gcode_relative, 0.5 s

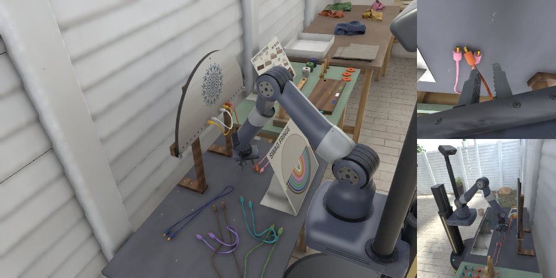R 517 -206 62, 5 -48 -88, 91 39 -16, 22. Base. Camera 28 868 1040, 45 -69 -57, -87 -48 -10

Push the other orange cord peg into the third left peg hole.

G91 G1 X-19.8 Y-12.8 Z3.4 A16.7 B1.6 C11.1 S21.8
